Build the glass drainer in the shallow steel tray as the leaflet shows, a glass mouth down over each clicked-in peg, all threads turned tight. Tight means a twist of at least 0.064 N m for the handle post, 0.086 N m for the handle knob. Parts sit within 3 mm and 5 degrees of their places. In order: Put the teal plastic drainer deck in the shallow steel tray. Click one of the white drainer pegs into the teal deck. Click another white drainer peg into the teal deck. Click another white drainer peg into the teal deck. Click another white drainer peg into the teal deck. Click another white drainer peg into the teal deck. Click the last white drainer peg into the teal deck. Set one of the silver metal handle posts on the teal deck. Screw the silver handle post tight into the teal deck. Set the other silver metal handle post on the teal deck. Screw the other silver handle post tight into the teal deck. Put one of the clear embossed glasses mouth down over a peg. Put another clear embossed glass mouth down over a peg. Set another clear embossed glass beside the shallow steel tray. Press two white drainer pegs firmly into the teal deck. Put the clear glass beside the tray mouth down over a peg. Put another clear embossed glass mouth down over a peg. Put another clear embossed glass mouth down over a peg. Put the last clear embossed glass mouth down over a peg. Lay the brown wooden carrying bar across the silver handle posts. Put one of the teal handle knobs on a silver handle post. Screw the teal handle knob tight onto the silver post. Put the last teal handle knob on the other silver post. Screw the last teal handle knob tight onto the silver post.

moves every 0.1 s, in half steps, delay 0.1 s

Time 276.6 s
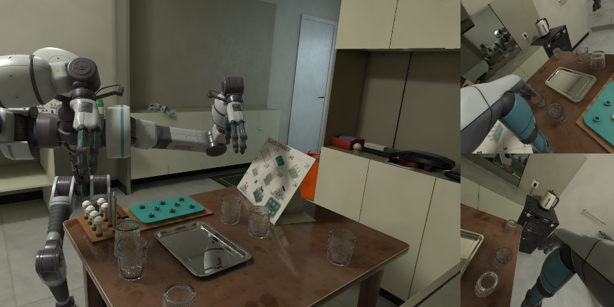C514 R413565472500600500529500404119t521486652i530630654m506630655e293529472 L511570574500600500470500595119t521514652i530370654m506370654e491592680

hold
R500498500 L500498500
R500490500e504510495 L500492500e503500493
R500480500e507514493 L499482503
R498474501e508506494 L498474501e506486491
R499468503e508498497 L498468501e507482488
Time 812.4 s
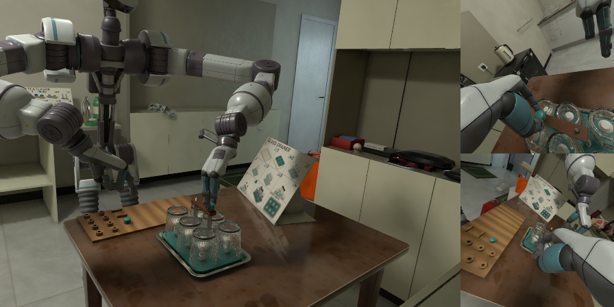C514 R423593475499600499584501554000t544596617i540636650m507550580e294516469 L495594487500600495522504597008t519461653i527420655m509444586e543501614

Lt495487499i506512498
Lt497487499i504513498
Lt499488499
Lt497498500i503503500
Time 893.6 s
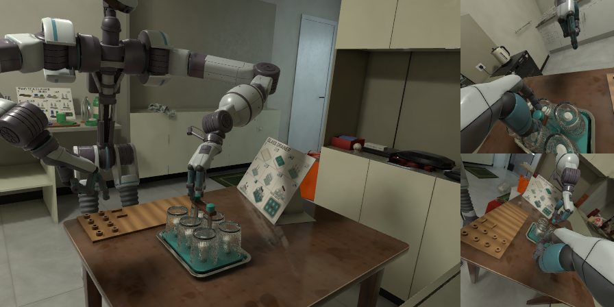C514 R406593464499600499584501554000t544596617i540636650m507550580e281513474 L483596506498600495522505597004t512458653i533423655m509445587e544504628

Lt499488499i501511498
Lt497497500i503502500
Lt496500500i504499500
Lt496502500i504498500
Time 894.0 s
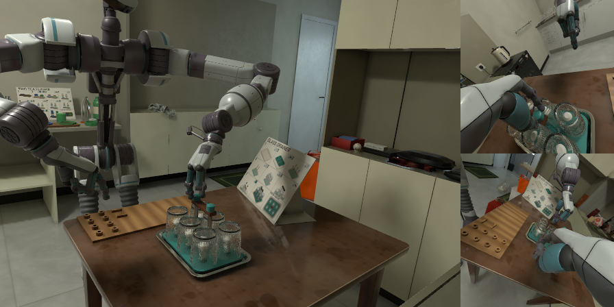C514 R406592464499600499584501554000t544596617i540636650m507550580e281513474 L483596506498600495522505597000t506455653i538428655m509445587e544504628

Lt500504500i500495500
Lt507508500i493492500
Lt514509500i486491500
Lt515508500i485493500
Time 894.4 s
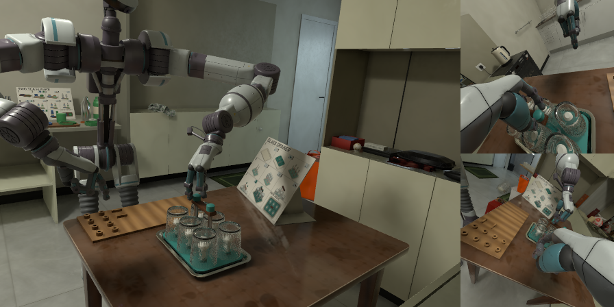C514 R406593464499600499584501554000t544596617i540636650m507550580e281513474 L483596505498600495522505597007t508460653i536421655m509445587e544504628

Lt511502499i490499499
Lt506495499i496506499
Lt503490498i500510498
Lt500490498i501511498
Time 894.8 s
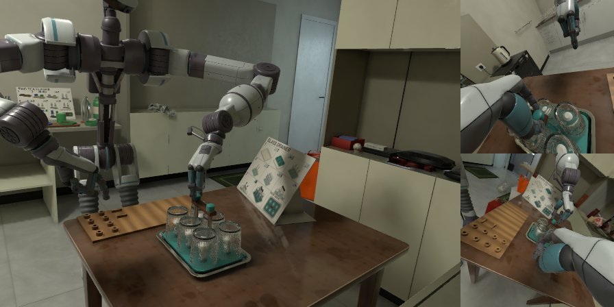C514 R406593464499600499584501554000t544596617i540636650m507550580e281513474 L483596505498600495522505597010t521462653i524419654m509445587e544504628

Lt499492498i502510498
Lt498492498i503509498
Lt496491498i504510498
Lt495490499i505510498
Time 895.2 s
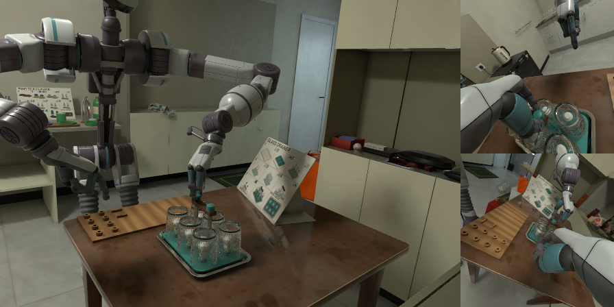C514 R406593464499600499584501554000t544596617i540636650m507550580e281513474 L483596505498600495522505597008t519461652i525420655m509445587e544504628

Lt495489499i506511498
Lt496488499i505512498
Lt497488499i504512498
Lt499488498i502512497
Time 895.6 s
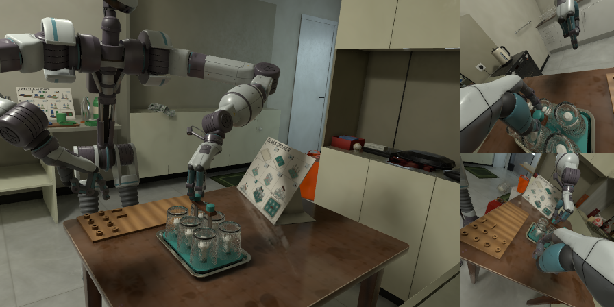C514 R406592464499600499584501554000t544596617i540636650m507550580e281513474 L483596506498600495522505597003t510457653i534424655m509445587e544504628

Lt496496499i503504499
Lt496499500i503501500
Lt496501500i505498500
Lt499503500i502497500
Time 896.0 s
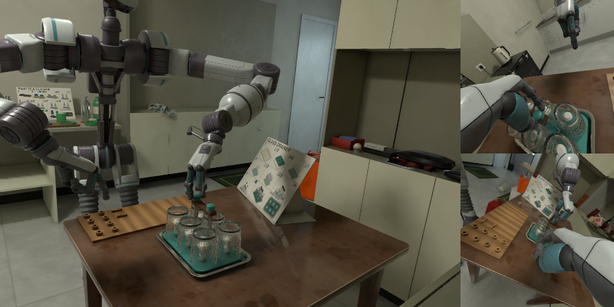C514 R406593464499600499584501554000t544596617i540636650m507550580e281513474 L483596506498600495522505597000t504455653i539427655m509445587e544504628

Lt505507500i496493500
Lt512509500i489491500
Lt516509500i485492500
Lt513504500i488497500
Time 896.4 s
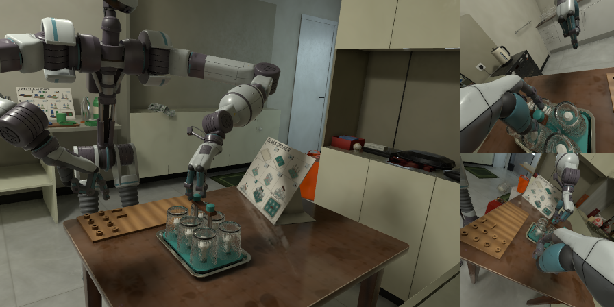C514 R406592464499600499584501554000t544596617i540636650m507550580e281513474 L483596506498600495522505597010t512462653i533419655m509445587e544504628

Lt507498499i493503499
Lt503492499i498509499
Lt501489498i500511498
Lt499491498i501510498
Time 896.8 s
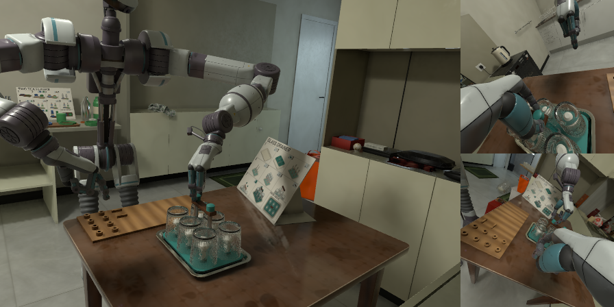C514 R406593464499600499584501554000t544596617i540636650m507550580e281513474 L483596505498600495522505597009t521462653i524419655m509445587e544504628

Lt498492498i502509498
Lt497492498i504510498
Lt496491499i506510498
Lt495489499i506511498
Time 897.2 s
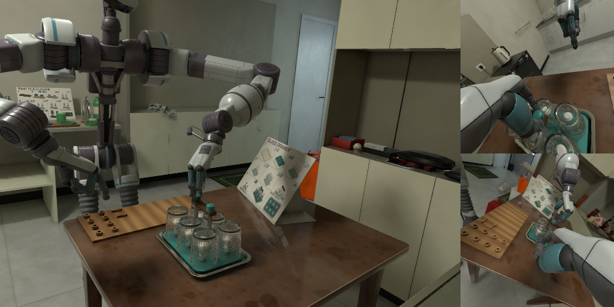C514 R406593464499600499584501554000t544596617i540636650m507550580e281513474 L483596505498600495522505597008t519461653i526420655m509445587e544504628

Lt495488498i506512497
Lt496487498i504512497
Lt498488498i503512497
Lt500488499i501512498
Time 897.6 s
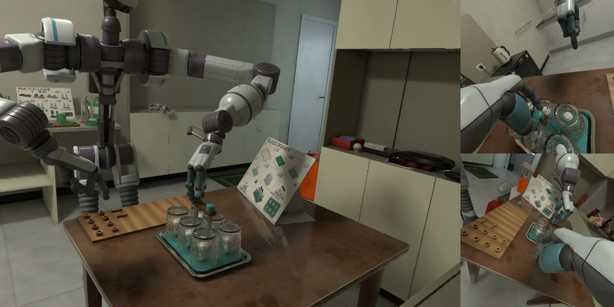C514 R406593464499600499584501554000t544596617i540636650m507550580e281513474 L483596506498600495522505597001t509457653i535425655m509445587e544504628

Lt497498500i503502500
Lt495501500i504499500
Lt496503500i503497500
Lt501506500i499494500
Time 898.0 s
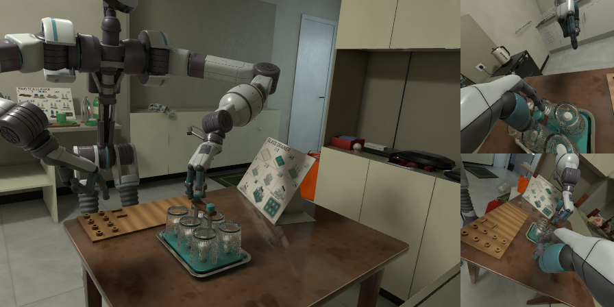C514 R406593464499600499584501554000t544596617i540636650m507550580e281513474 L483596506498600495522505597000t504455653i540427655m509445587e544504628

Lt509509500i491491500
Lt516509500i486491500
Lt515507500i486494500
Lt510500499i492501499
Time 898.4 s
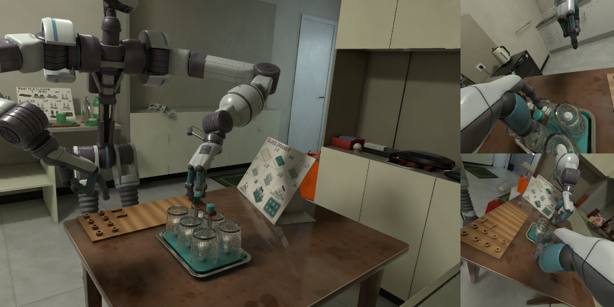C514 R406592464499600499584501554000t544596617i540636650m507550580e281513474 L483596506498600495522505597013t515464653i530417655m509445587e544504628

Lt504494499i496507499
Lt502489498i500511498
Lt499491499i501511499
Li502510498
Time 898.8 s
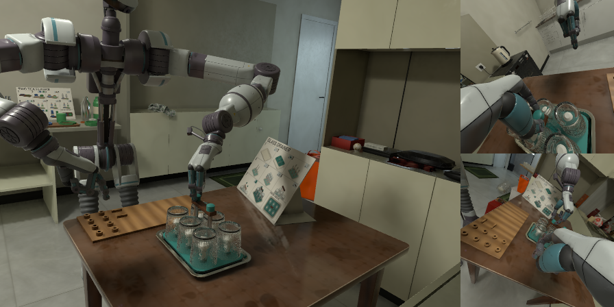C514 R406593464499600499584501554000t544596617i540636650m507550580e281513474 L483596505498600495522505597009t522461652i523420654m509445587e544504627

Lt497492499i503510498
Lt496491498i504510497
Lt495490498i506510497
Lt495489498i506511497
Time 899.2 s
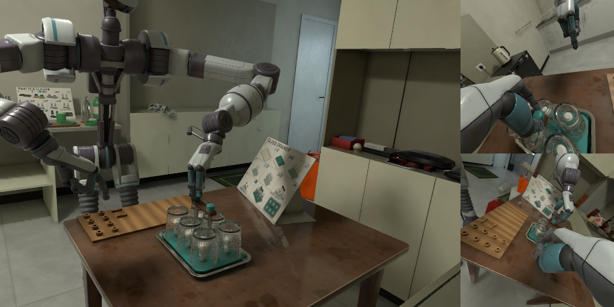C514 R406593464499600499584501554000t544596617i540636650m507550580e281513474 L483596505498600495522505597007t517461653i527421655m509445587e544504627

Lt496488499i505512498
Lt498488499i504512498
Lt499488499i502512498
Lt497497500i503503500
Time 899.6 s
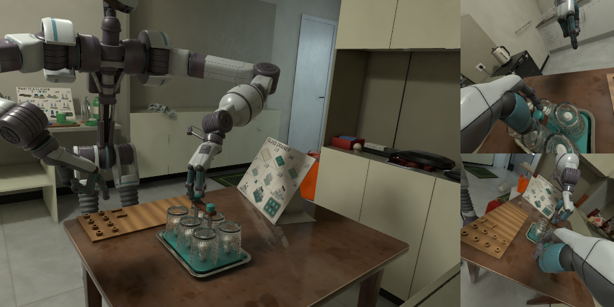C514 R406592464499600499584501554000t544596617i540636650m507550580e281513474 L483596506498600495522505597000t508456653i536426655m509445587e544504628

Lt496500500i503500500
Lt496502500i504498500
Lt499504500i501496500
Lt506507500i495492500
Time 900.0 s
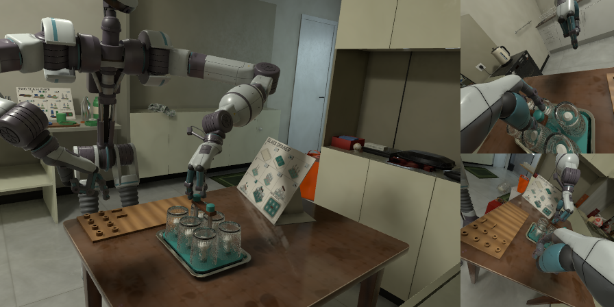C514 R406593464499600499584501554000t544596617i540636650m507550580e281513474 L483596506498600495522505597000t503456653i541427655m509445587e544504628

Lt513509500i487491500
Lt516508500i485493500
Lt512503499i489498499
Lt507496499i495504499
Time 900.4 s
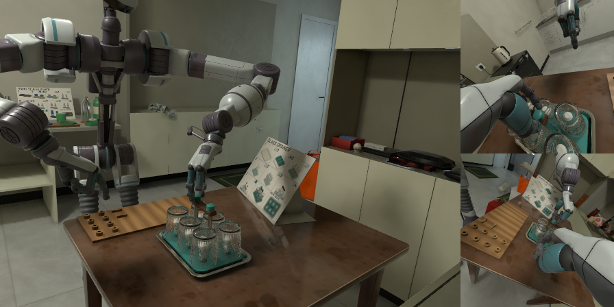C514 R406592464499600499584501554000t544596617i540636650m507550580e281513474 L483596506498600495522505597013t518465653i527417655m509445587e544504628

Lt503491498i499509498
Lt501490498i500511498
Lt498492498i501510498
Li503509498
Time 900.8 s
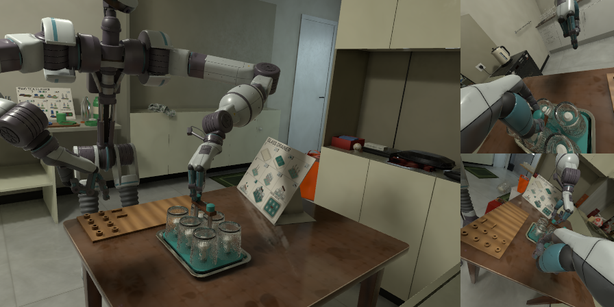C514 R406593464499600499584501554000t544596617i540636650m507550580e281513474 L483596505498600495522505597008t522461652i523420654m509445587e544504627

Lt496491499i504510498
Lt496491499i506510498
Lt495489499i506511498
Lt495488499i505512498
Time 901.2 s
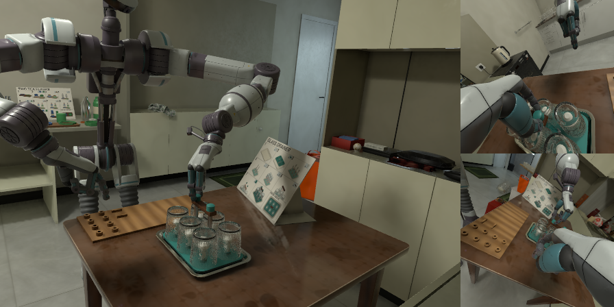C514 R406592464499600499584501554000t544596617i540636650m507550580e281513474 L483596506498600495522505597007t516460653i529421655m509445587e544504628

Lt496488499i504512498
Lt498488498i502512497
Lt501488498i501511497
Lt497498500i503501500
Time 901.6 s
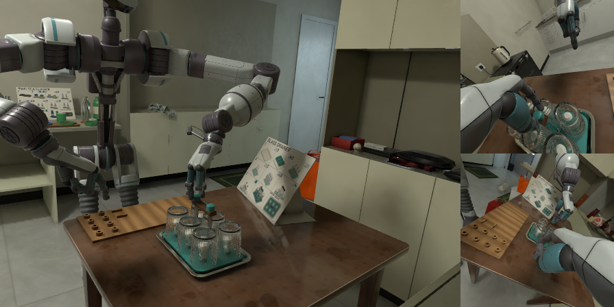C514 R406592464499600499584501554000t544596617i540636650m507550580e281513474 L483596506498600495522505597000t507455653i537427655m509445587e544504628

Lt496501500i505498500
Lt497503500i503496500
Lt503506500i498493500
Lt510509500i490491500
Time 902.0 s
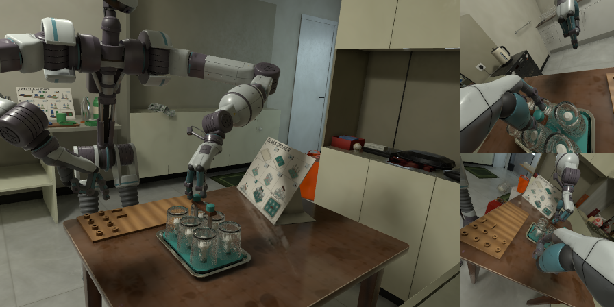C514 R406593464499600499584501554000t544596617i540636650m507550580e281513474 L483596506498600495522505597001t503456653i541425655m509445587e544504628

Lt515509500i485492500
Lt514505500i487496500
Lt508499499i492502499
Lt504493499i497508499
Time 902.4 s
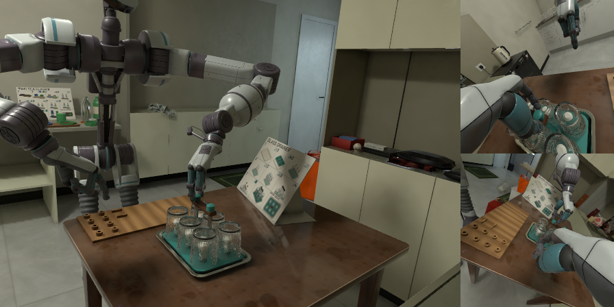C514 R406592464499600499584501554000t544596617i540636650m507550580e281513474 L483596506498600495522505597013t520465653i525417655m509445587e544504628

Lt502490498i500511498
Lt499491498
Li502509498
Lt497492498i504509498
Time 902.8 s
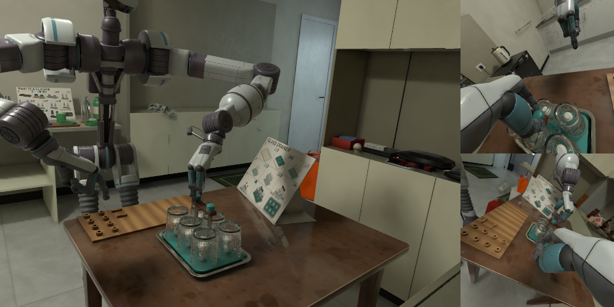C514 R406593464499600499584501554000t544596617i540636650m507550580e281513474 L483596505498600495522505597008t521461653i523420654m509445587e544504628

Lt496491498i505510498
Lt495490499i506511498
Lt496489499i506511498
Lt496488499i505512498
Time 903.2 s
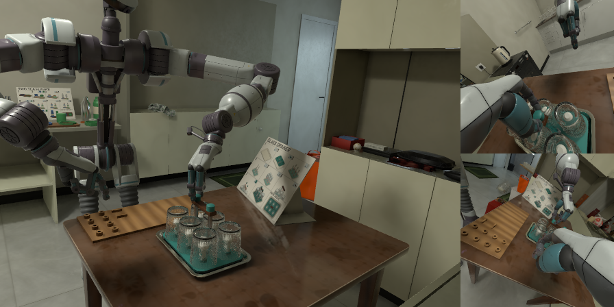C514 R406593464499600499584501554000t544596617i540636650m507550580e281513474 L483596506498600495522506597006t514460653i530422655m509445587e544504628

Lt498487499i503512498
Lt499488499i501511498
Lt497497499i503503499
Lt496500499i504499499
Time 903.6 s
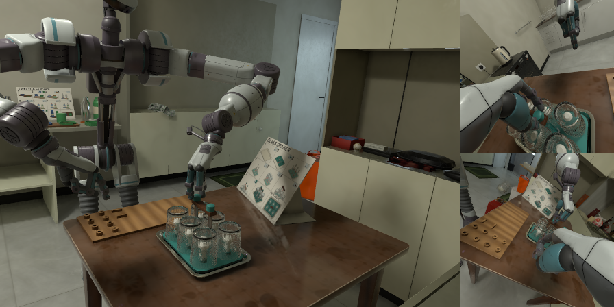C514 R406592464499600499584501554000t544596617i540636650m507550580e281513474 L483596506498600495522505597000t506454653i537427655m509445587e544504628

Lt496502500i504498500
Lt500505500i500495500
Lt507508500i493492500
Lt514509500i486491500
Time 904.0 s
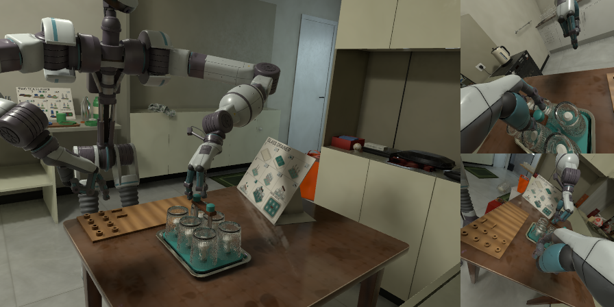C514 R406593464499600499584501554000t544596617i540636650m507550580e281513474 L483596505498600495522505597002t504457653i540424655m509445587e544504628

Lt515508500i485493500
Lt511502500i490499500
Lt506495499i496506499
Lt503490498i500510498
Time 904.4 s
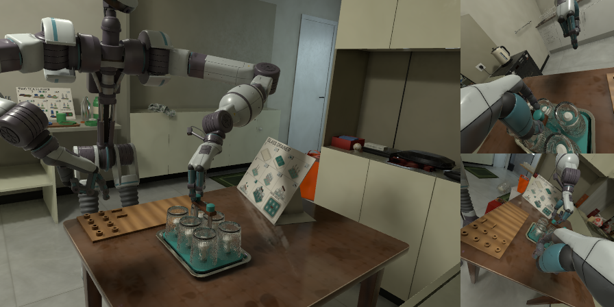C514 R406592464499600499584501554000t544596617i540636650m507550580e281513474 L483596506498600495522505597013t520465653i524417655m509445587e544504628

Lt500490498i501511498
Lt499492498
Lt498492498i503509498
Lt497491499i505510498
Lt495490499i506510498
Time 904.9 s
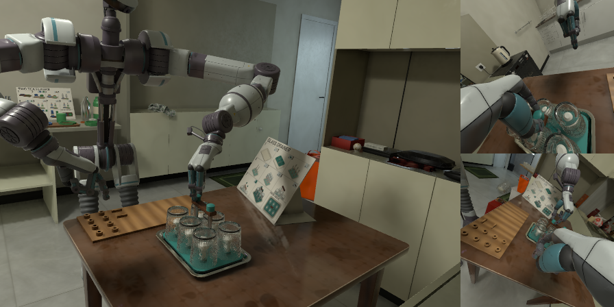C514 R406593464499600499584501554000t544596617i540636650m507550580e281513474 L483596505498600495522505597008t520461652i525420655m509445587e544504628

Lt495489499i506511498
Lt496488498i505512497
Lt497488498i504512497
Lt499488499i502512498
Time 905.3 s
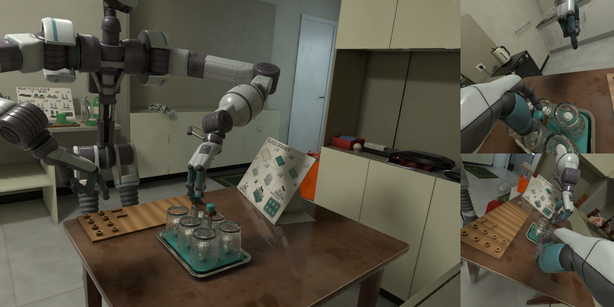C514 R406592464499600499584501554000t544596617i540636650m507550580e281513474 L483596506498600495522505597003t511457653i534424655m509445587e544504628

Lt496496500i502504500
Lt496499500i503500500
Lt495501500i504498500
Lt498503500i502497500
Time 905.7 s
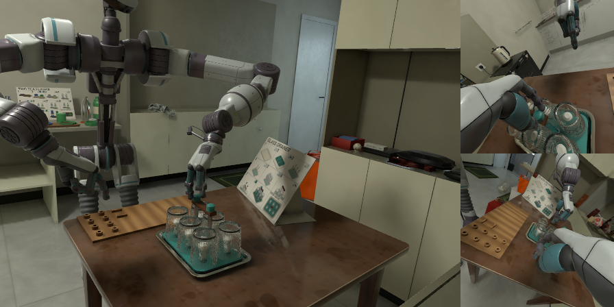C514 R406592464499600499584501554000t544596617i540636650m507550580e281513474 L483596506498600495522505597000t504455653i539427655m509445587e544504628

Lt505507500i496493500
Lt513509500i489491500
Lt516509500i485492500
Lt513505499i488497499
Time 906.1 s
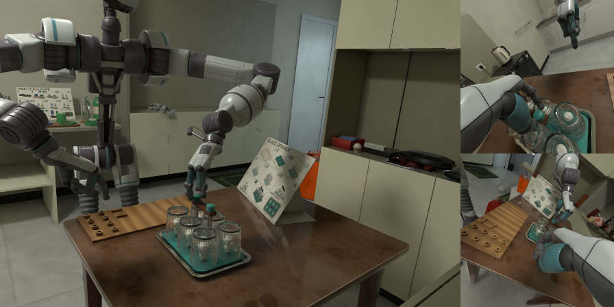C514 R406592464499600499584501554000t544596617i540636650m507550580e281513474 L483596506498600495522505597010t512462653i533419655m509445587e544504628

Lt507498499i493503499
Lt503492499i498509499
Lt501489499i500511499
Lt499491498i501510498
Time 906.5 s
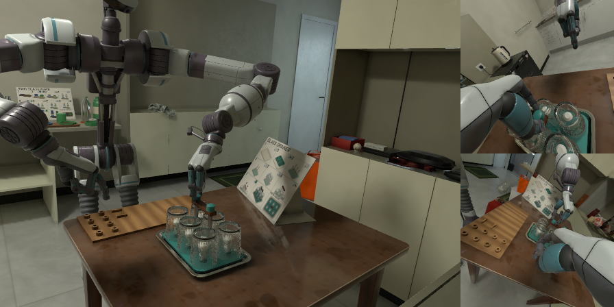C514 R406593464499600499584501554000t544596617i540636650m507550580e281513474 L483596505498600495522505597009t521462653i523419655m509445587e544504627

Lt498492498i503509498
Lt497491498i504510498
Lt496491498i506510497
Lt495490498i506511497
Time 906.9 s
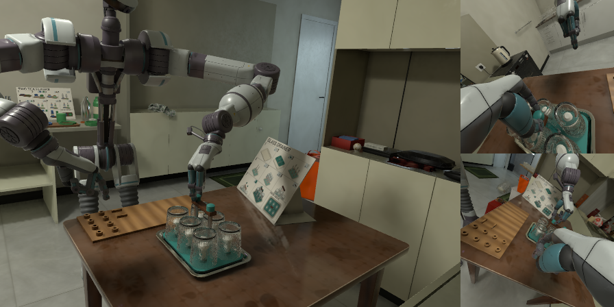C514 R406593464499600499584501554000t544596617i540636650m507550580e281513474 L483596505498600495522505597008t518461653i526420655m509445587e544504628

Lt495488498i505512497
Lt496488499i504512498
Lt498488499i503512498
Lt500488499
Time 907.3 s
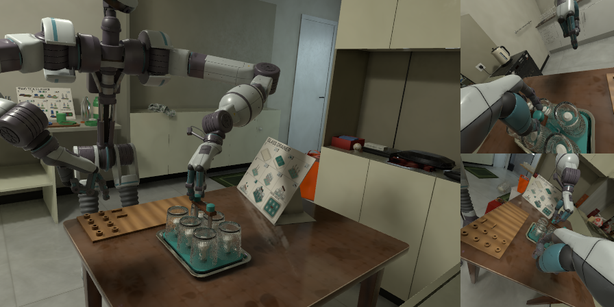C514 R406592464499600499584501554000t544596617i540636650m507550580e281513474 L483596506498600495522505597001t509457653i535425655m509445587e544504628

Lt497498500i503502500
Lt496501500i504499500
Lt497502500i504497500
Lt502505500i499494500
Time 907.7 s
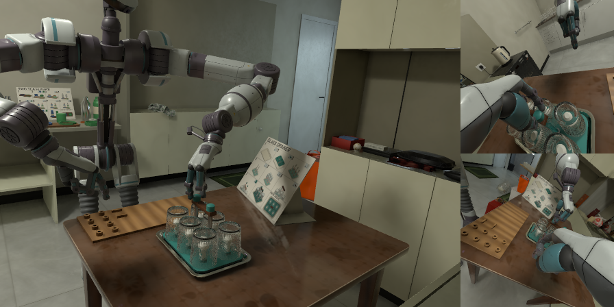C514 R406593464499600499584501554000t544596617i540636650m507550580e281513474 L483596506498600495522505597000t504455653i540427655m509445587e544504628

Lt509509500i492491500
Lt515509500i486491500
Lt515507500i486494500
Lt510501499i491501499
